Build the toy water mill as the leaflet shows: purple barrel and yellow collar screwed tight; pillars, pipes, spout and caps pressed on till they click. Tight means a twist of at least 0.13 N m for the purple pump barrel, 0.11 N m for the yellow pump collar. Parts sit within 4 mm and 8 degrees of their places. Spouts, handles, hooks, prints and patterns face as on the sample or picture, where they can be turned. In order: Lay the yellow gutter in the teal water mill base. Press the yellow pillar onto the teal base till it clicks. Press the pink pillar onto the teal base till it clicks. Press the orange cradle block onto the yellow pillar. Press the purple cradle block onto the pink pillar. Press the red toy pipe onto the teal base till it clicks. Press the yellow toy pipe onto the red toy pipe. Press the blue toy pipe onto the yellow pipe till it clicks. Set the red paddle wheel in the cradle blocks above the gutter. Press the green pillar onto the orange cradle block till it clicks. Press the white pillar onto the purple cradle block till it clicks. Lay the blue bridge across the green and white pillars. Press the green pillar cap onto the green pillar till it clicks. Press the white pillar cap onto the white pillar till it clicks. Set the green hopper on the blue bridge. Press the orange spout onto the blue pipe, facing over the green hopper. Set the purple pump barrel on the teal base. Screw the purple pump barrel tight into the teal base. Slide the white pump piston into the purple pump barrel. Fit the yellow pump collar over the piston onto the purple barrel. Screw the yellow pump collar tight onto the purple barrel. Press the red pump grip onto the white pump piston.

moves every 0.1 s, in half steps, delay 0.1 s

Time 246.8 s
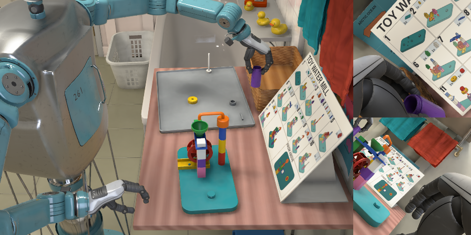C536 R472708437564574519571433521036t515521625i521572625m505573626e406644368 L571684561500600500400500504026t515474624i521434625m504433625e487633601

L493498364500474500500e549506411
L485504363500474500500e542500409
L476508366499474499500
L466512369500476500500
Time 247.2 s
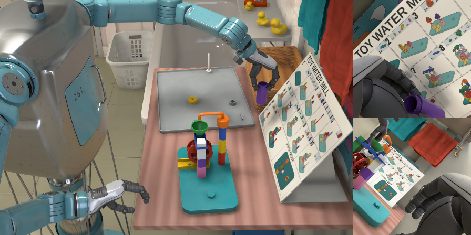C536 R472708437564574519571433521036t515521625i521572625m505573626e406644368 L570684536500600500401500487026t515474624i521434625m504433625e495633587

L457516372500476500500
L449520377500476500500
L441524381500476500500e503514393
L436528383500476500500e495512389
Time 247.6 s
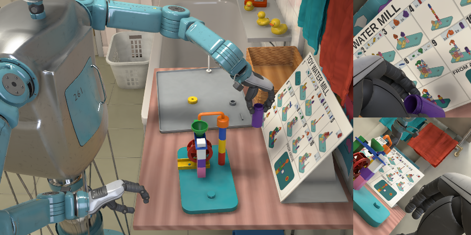C536 R472708437564574519571433521036t515521625i521572625m505573626e406644368 L561687509500600500405500470026t515474624i521434625m504433625e499637565

L428532387500476500500e485518390
L422534392500478500500e475524391
L418538399500478500500e465524395
L416542403500480500500e456524397
